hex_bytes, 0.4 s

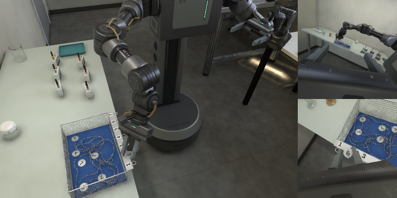R -71 658 412, -30 81 -51, -86 0 51, 29. L 414 429 850, -84 7 -54, -55 -10 83, 110. Camera 1534, 0 69 72, 100 0 0

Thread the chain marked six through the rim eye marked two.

800800800800800800950800800800800800800000
